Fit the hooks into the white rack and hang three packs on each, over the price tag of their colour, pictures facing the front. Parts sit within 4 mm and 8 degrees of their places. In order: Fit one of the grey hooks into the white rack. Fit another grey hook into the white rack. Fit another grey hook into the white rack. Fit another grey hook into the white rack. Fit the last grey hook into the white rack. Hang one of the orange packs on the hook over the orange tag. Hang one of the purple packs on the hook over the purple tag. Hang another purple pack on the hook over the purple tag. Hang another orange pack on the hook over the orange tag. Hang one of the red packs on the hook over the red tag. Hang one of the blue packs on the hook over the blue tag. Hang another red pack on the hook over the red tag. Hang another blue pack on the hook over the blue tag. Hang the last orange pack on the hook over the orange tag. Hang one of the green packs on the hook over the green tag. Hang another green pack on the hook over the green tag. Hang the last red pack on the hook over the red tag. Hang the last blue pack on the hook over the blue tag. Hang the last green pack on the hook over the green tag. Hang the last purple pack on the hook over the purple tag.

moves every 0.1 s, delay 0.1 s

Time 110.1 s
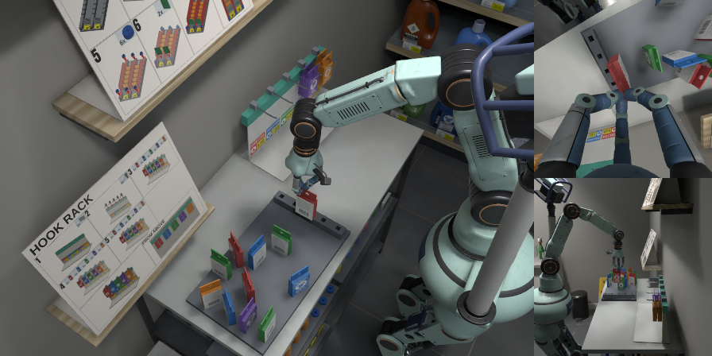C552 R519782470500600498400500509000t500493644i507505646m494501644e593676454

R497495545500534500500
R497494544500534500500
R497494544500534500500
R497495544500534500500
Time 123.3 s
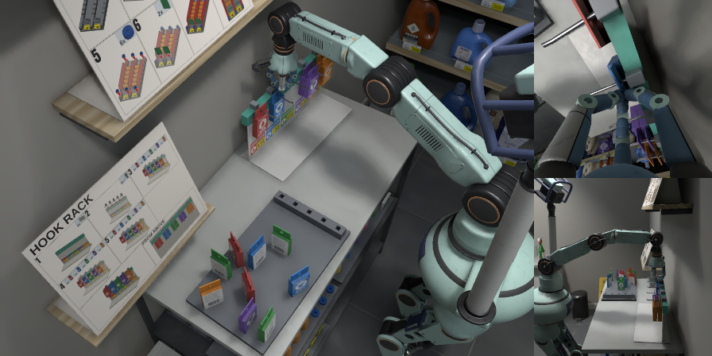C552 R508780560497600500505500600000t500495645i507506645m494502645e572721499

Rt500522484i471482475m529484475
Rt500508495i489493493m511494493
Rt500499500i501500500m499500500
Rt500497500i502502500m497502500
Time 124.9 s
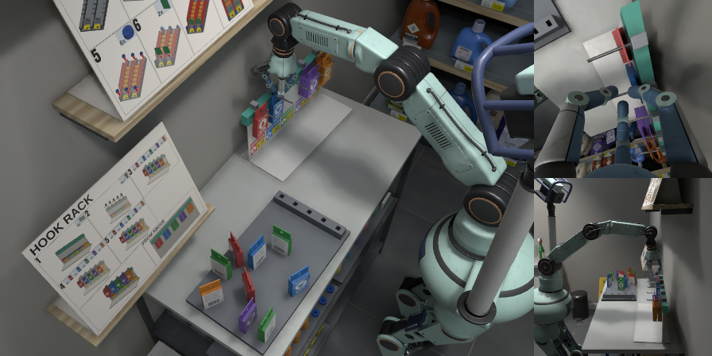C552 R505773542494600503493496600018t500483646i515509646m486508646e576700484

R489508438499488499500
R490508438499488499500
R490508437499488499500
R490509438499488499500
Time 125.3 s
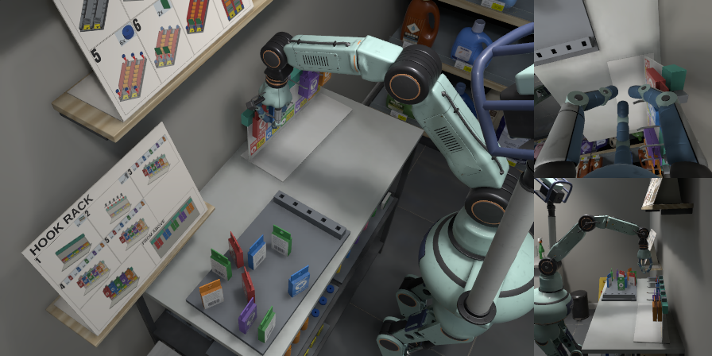C552 R500777514495600502475497597018t500483646i515509646m485508646e577692471

R489509438499488499500
R489508438499488499500
R490508438500488499500
R490509438500488499500
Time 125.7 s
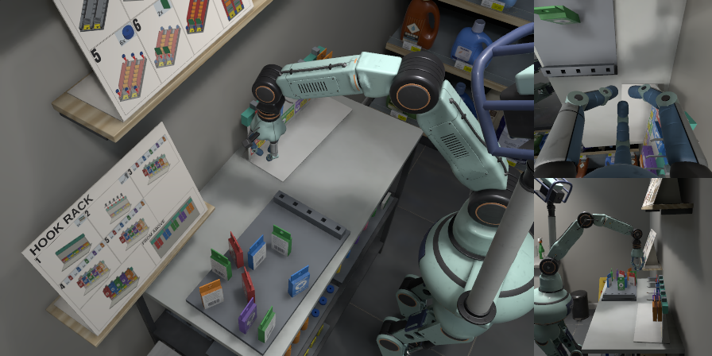C552 R495781487497600501458498591018t500483646i515509646m485508646e575689460

R489509437499488499500
R489508439499488499500
R489508439499488499500
R489509438499488500500
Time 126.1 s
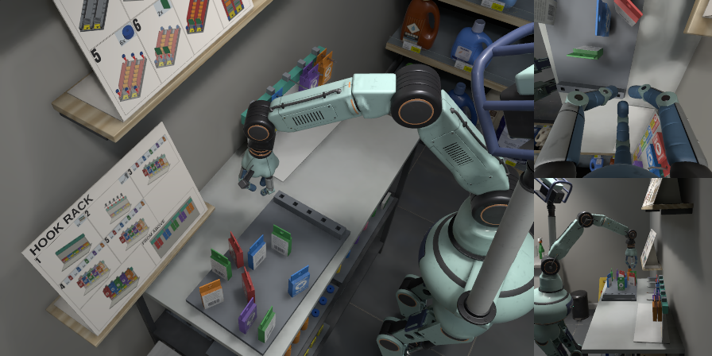C552 R490784460498600501442499581018t500483646i515509646m485508646e571691449

R490509438500488500500
R490509439500488499500
R490510440499489499500
R491514445499490499500
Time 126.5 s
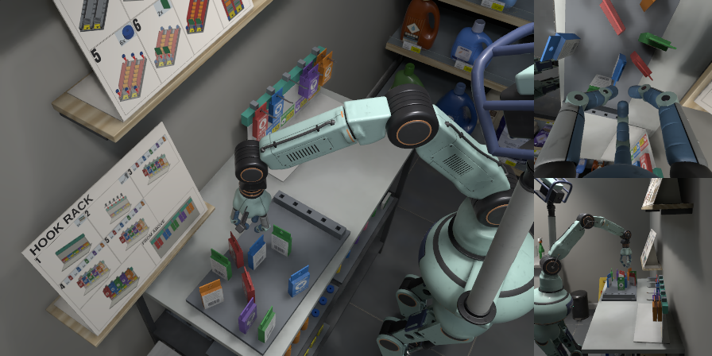C552 R485788433499600501428499569018t500483646i515509646m485508646e566695438

R492519454500491500500
R495522474500495500500
R498522491
R500514500
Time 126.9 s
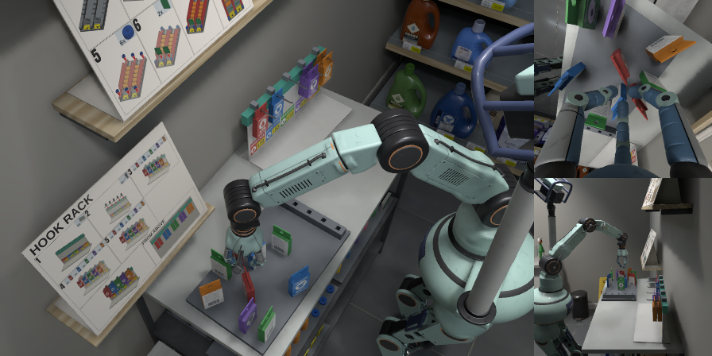C552 R482797417500600501421500562018t500483646i515509646m485508646e561702431

hold
hold
hold
R500508501
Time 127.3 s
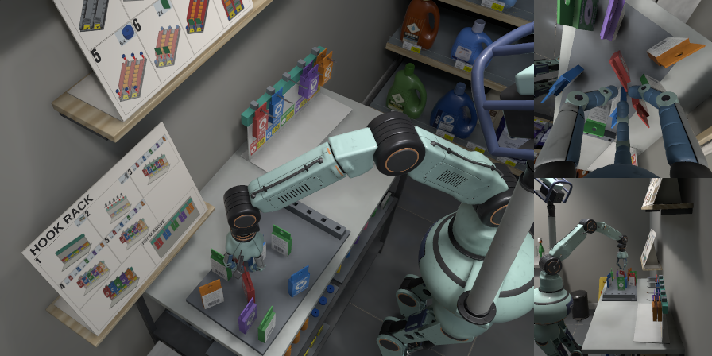C552 R483799417500600500421500562018t500483646i515509646m485508646e561702431

R500515501499499500500
R499517500
R499514500t500505500i497498500m504498500
R500508500
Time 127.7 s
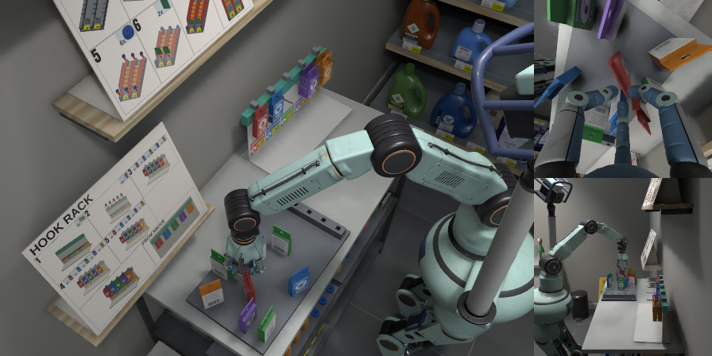C552 R482805417500600500421500561018t500483646i515509646m486508646e559704431

Rt500505500i497498500
Rt500505500i496497500m504498500
Rt500505500m504498500
Rt500505500i496498500m504498500
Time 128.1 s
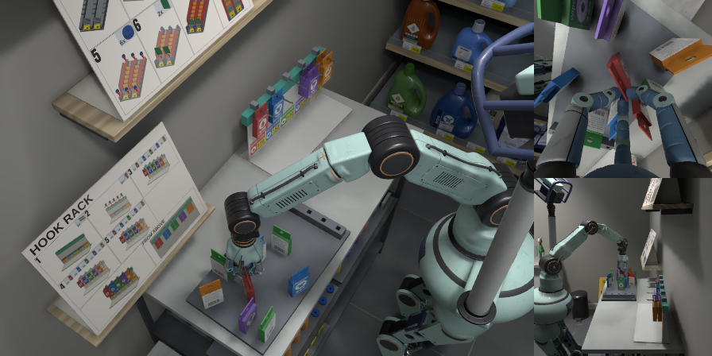C552 R482806417500600500421500561007t500490647i511506647m490506647e559705431

Rt500503500i500500499m505497500
Rt500511493i484491490m515492490
Rt500522484i471483475m528484476
Rt500530475i462478462m535480461
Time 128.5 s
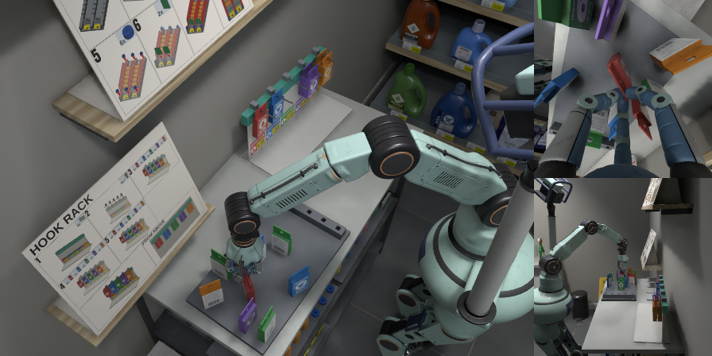C552 R482806417500600500421500561000t500494646i509506646m494503646e559705431

R500498500t500529477i464479464m534481464
R500488500
R500474500
R501458500
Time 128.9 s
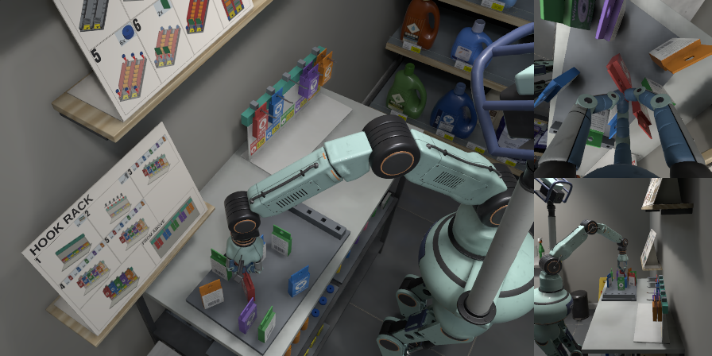C552 R482803417500600500421500561000t500495645i508506645m495503645e561702431

R501447501
R502442508500495500500
R504445519500489500500
R508462536500479500500
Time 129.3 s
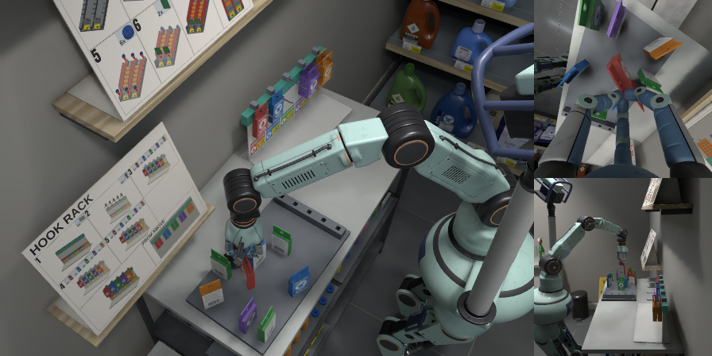C552 R483780419499600500418500557000t500495645i508506645m495503645e568694434

R512480550500470500500
R514494557499466500500
R514500559499465499500
R513502559500464499500
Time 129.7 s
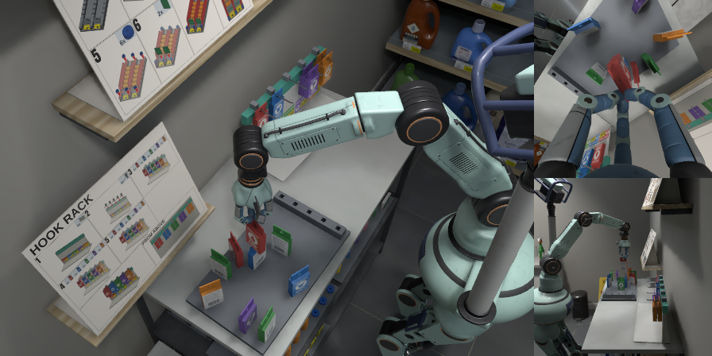C552 R489772441499600498401500516000t500495645i508506645m495503645e574688445

R513502558500464500500
R514502558500465500500
R514502559500464500500
R513502558500464499500
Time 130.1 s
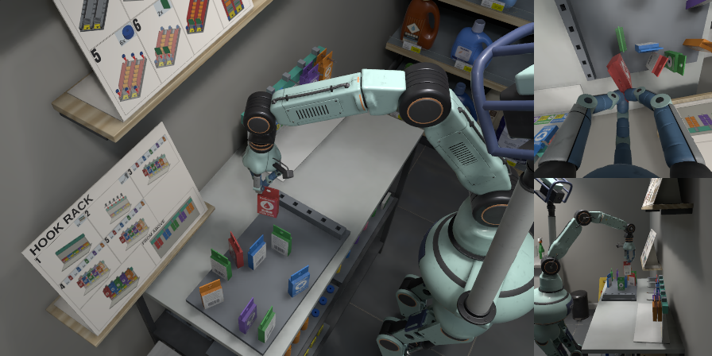C552 R495773467501600497407500463000t500495645i508506645m495503645e577687455

R513502557500465499500
R514502558500465499500i465478465
R514502558501465500500
R513502558501464500500
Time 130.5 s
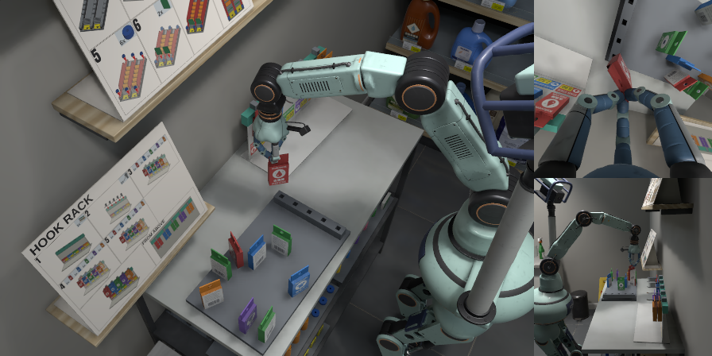C552 R501774492503600498439500421000t500495645i508505645m495503645e578689464

R512503558501464499500
R509504555501468499500
R505506550501472499500
R497507536500482500500
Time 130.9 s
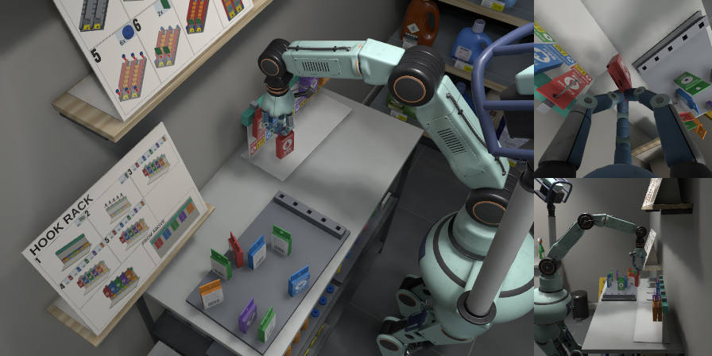C552 R506775517505600500484501401000t500495645i508505645m495503645e576695475

R490508521500493500500
R492506509501498500500
hold
hold
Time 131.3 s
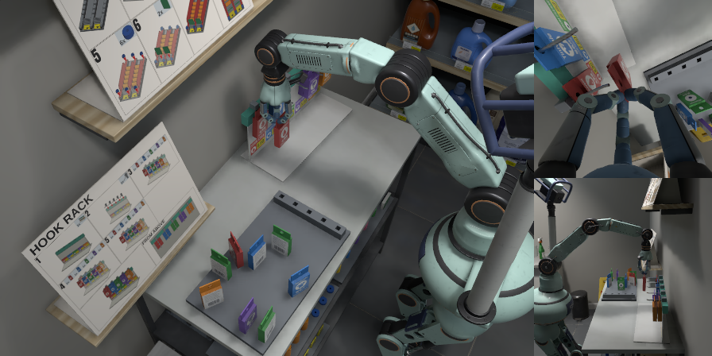C552 R503778525505600500496501400000t500495645i508505645m495503645e573700479

R500499500
hold
R499501500
R498503501501503502500
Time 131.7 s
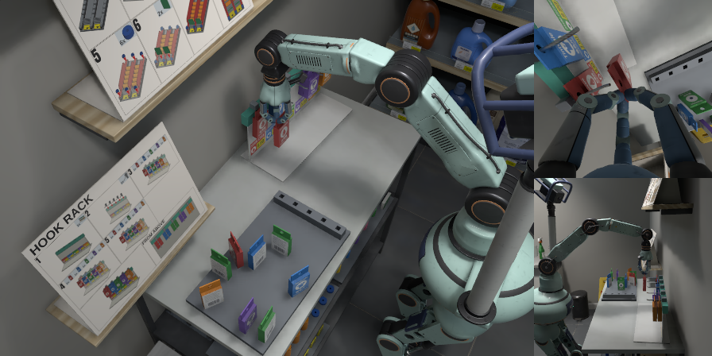C552 R503778525505600501496501400000t500495645i508505645m495503645e573700479

R496506504502505503500
R495505505502504502500
R493503506
R491502507501500501500
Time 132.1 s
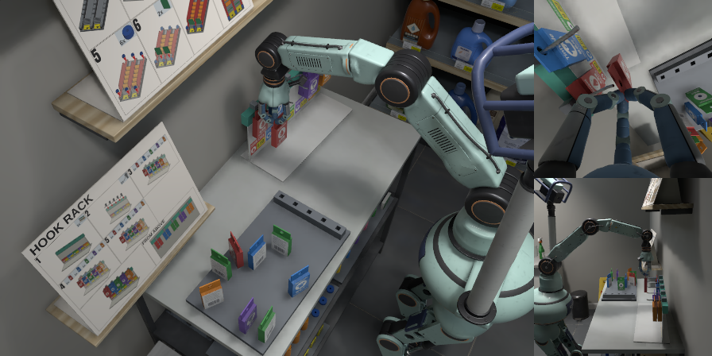C552 R502780527502600503491503400000t500495645i508505645m495503645e572701479

R490502508
R486501510
R483501513
R484502511
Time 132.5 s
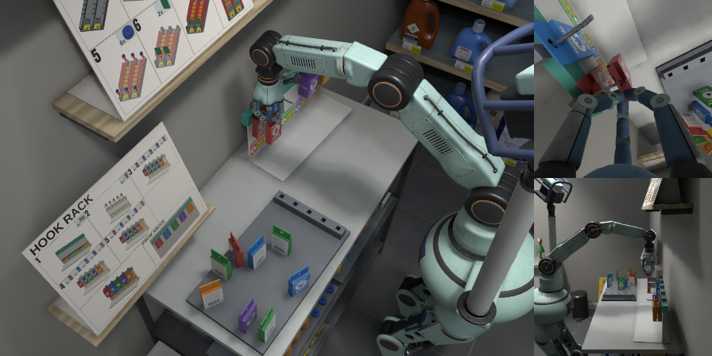C552 R496780531501600503491504400000t500495645i508505645m495503645e567710483

R487502508
R493501504
hold
hold
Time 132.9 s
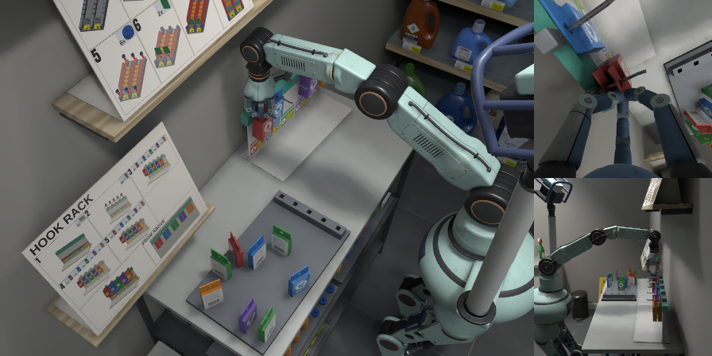C552 R492781534501600503491504400000t500495645i508505645m495503645e564716485

Rt500522484i472483476m527484475
Rt500508496i489493494m511494494
Rt500499500i501500500m499500500
Rt500497500i502501500m498502500
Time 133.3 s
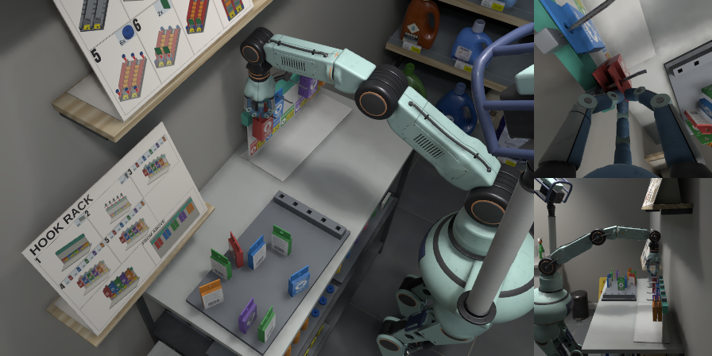C552 R492781534501600504491504400000t500494645i509506646m494503646e564716485

Ri502501499m498502499
Rt500499499
hold
hold
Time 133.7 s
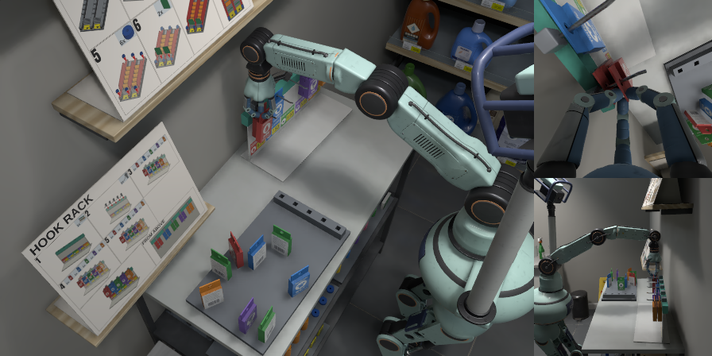C552 R492781534501600504491504400005t500491645i511507645m492504645e564716485

R499498500
R499488500
R500478496500499500500t500495501i503502501m496503501
R500480480500495500500t500493501m495503501
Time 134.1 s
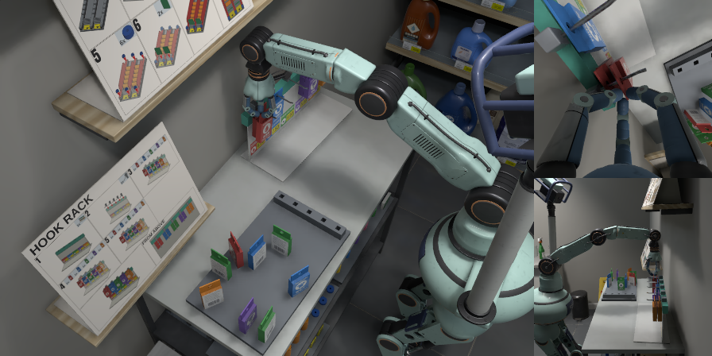C552 R492777534501600504491504400006t500491645i511507645m491505645e564715484

R499489461500489500500t500493501i503501501m495503501
R498500448499485500500t500496501m496502501
R497508441499484500500t500498501
R497511439499483500500
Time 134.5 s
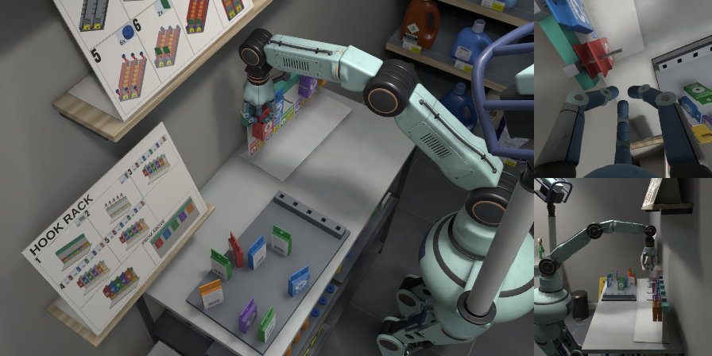C552 R491775516500600503508503400017t500484646i514508646m486508646e568702473

R498511438499483500500
R498512439499483500500
R497512438499482500500
R497512438499482500500
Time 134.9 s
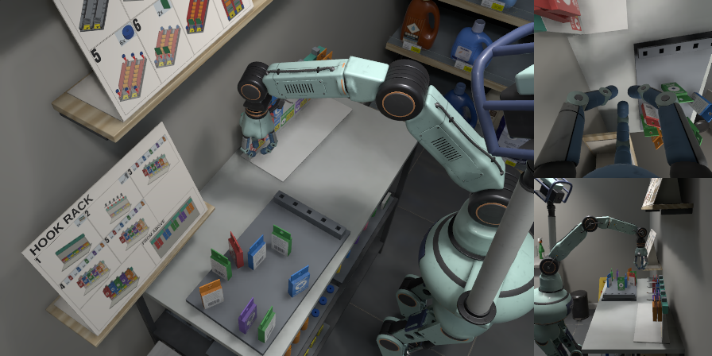C552 R489780489500600503534503406018t500483647i514508646m485508646e570694460

R498511440499483500500
R498512439499483499500
R497511439499483499500
R497512438498483500500
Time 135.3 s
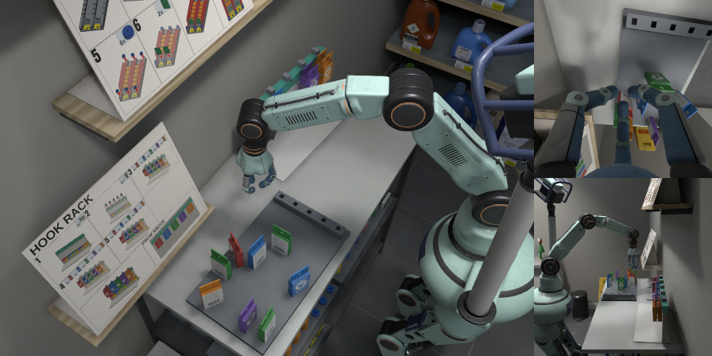C552 R488785462500600502557502418018t500483647i514508646m485508646e569693450

R497513440498483500500
R498518447499485500500
R498521458499488500500
R499523475499493500500
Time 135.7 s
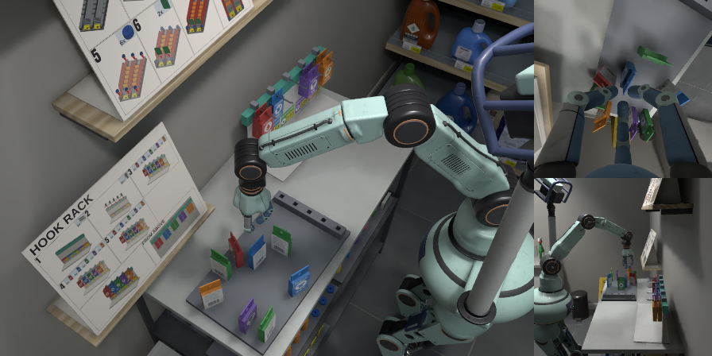C552 R487792438500600501575501434018t500483647i514508646m485508646e566695440

R500522492
R500514500
hold
hold
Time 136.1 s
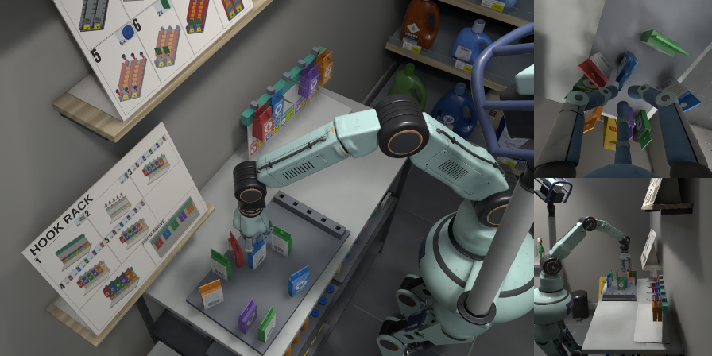C552 R486799434500600500578500437018t500483647i514508646m485508646e564697439

hold
R500508500
R500515500
R500517500
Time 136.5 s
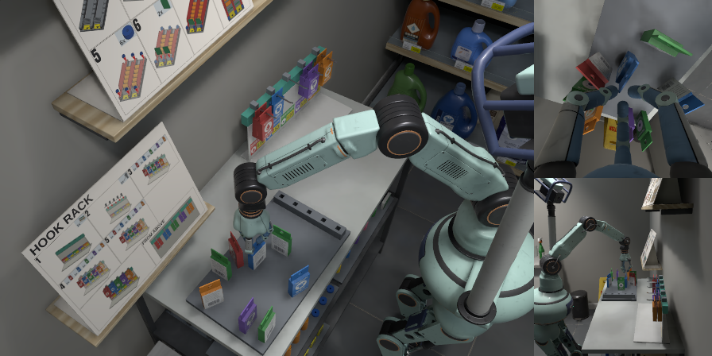C552 R486802434500600500578500437018t500483647i514508646m485508646e563699439

R500514500t500505500i497498500m504498500
R500508500
Rt500505500i496498500m504498500
Rt500505500i496498500m504498500
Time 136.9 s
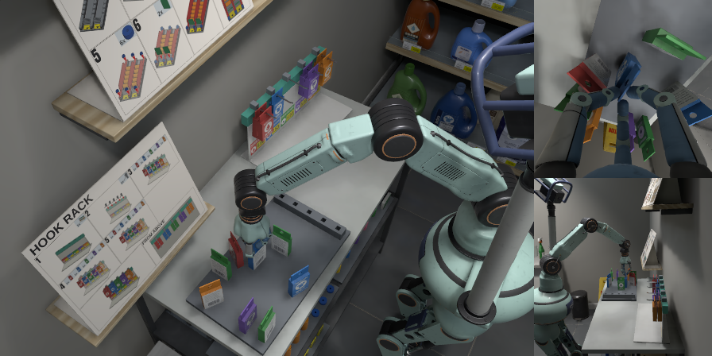C552 R486806434500600500578500437010t500488647i512507646m488507646e562700439

Rt500505500i496498500m504498500
Rt500501500i496498500m504497500
Rt500506497i493495496m507495496
Rt500519488i479487483m522486483
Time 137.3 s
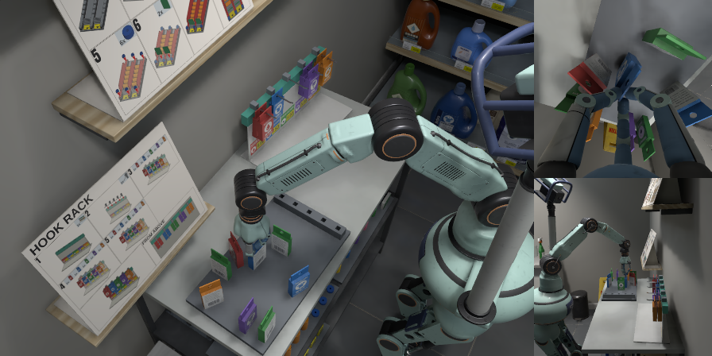C552 R486806434500600500578500437004t500489647i508505646m492505647e562700439

Rt500530478i469481469m532480468
Rt500532475i468480467m533479466
R500498500t500531477i468480467m533480466
R500489500
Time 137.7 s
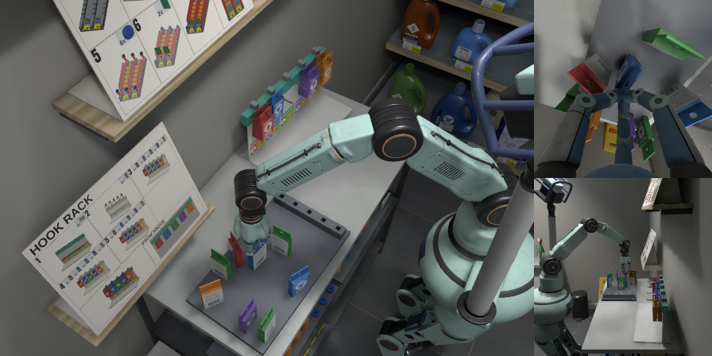C552 R486806434500600500578500437000t500492645i505505644m495505644e562700439

R500476500
R500461500
R501449501
R503444505500504499500
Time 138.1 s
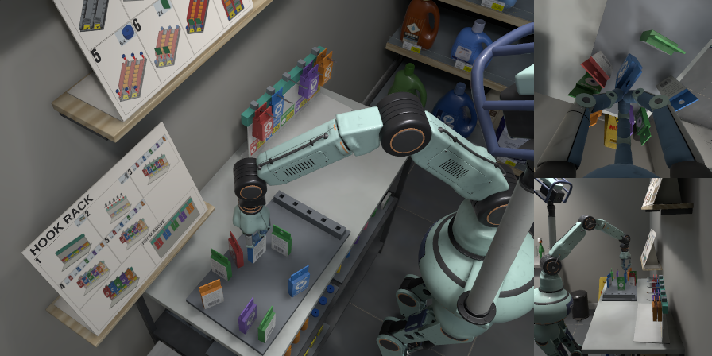C552 R486790434499600500577501437000t500492645i505505644m495505644e567694440

R505446513500511499500
R509460526500521499500
R513476537500529499500
R514490541500533499500
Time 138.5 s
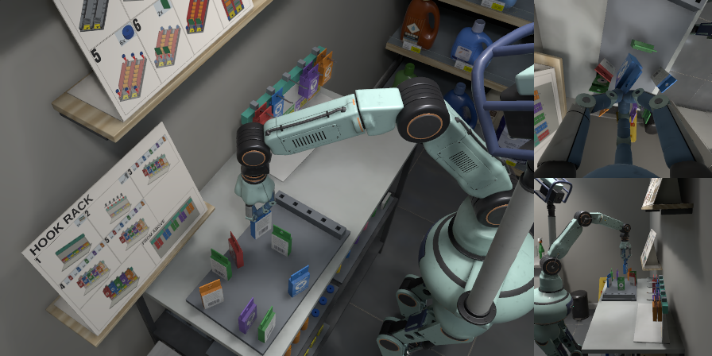C552 R490772444500600500556500417000t500492645i505505644m495505644e575687444

R514498541501533499500
R514501541501533499500
R514502542501534499500
R515501542500534499500
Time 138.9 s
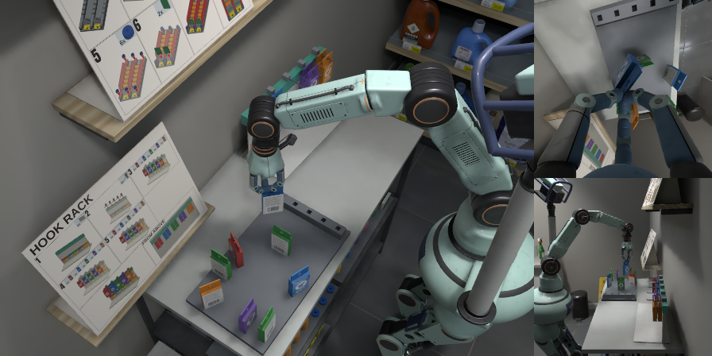C552 R497772462501600500508500400000t500492645i505505644m495505644e579685451

R515501541500534500500
R514501541501533500500
R515501542501533499500
R515502541500533499500
